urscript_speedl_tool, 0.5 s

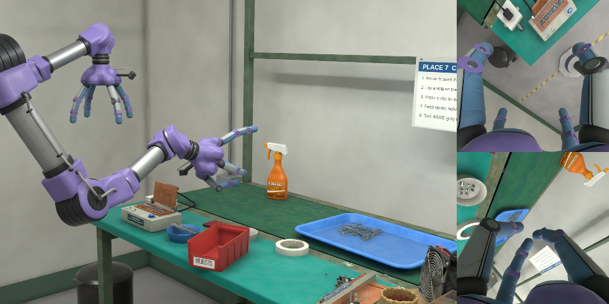R 40 402 1813, 78 42 46, 39 -91 15, 160, tips 0 -39 179, 13 0 179, 0 140 161, -13 0 179. L -438 258 2026, 0 100 0, 66 0 -75, 195, tips 0 110 179, 110 0 179, 0 -110 179, -110 0 179. Camera 616, 0 19 98, 100 -1 0

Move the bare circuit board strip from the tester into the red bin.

speedl(in_tool([0.203, -0.122, -0.108, 0.84, -0.03, 0.08]), a=5) # right
rq_move(46) # right
set_thumb([0.000, 0.000, 0.000]) # right
set_index([0.000, 0.000, 0.000]) # right
set_middle([0.000, 0.000, 0.000]) # right
set_ring([0.000, 0.000, 0.000]) # right
speedl(in_tool([0.000, 0.000, 0.000, 0.00, 0.00, 0.00]), a=5) # left
rq_move(0) # left
set_thumb([0.000, 0.000, 0.000]) # left
set_index([0.000, 0.000, 0.000]) # left
set_middle([0.000, 0.000, 0.000]) # left
set_ring([0.000, 0.000, 0.000]) # left
